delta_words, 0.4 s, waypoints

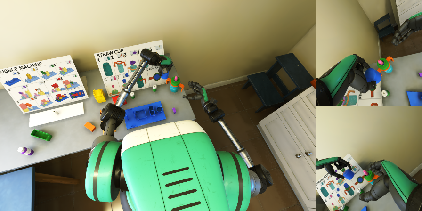R 174 866 524, -88 24 40, 41 1 91, 81, tips 15 -1 124, 21 95 125, 4 95 125, -13 95 122, -27 93 108. L 43 835 629, -2 100 0, -77 -2 -63, 26, tips 15 -19 124, 15 -73 125, 7 -45 62, -10 -43 56, -22 -42 51. Base. Camera 1849, 0 90 44, 100 0 0

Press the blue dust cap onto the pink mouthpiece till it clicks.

R right 0 open 1t500500500i500500500m500500500r500500500l499503499 L right 64 down 6 away 11 tipaway 1 cw 2 close 15t502473493i504528492m500500500r500500500l500500500 B500500500
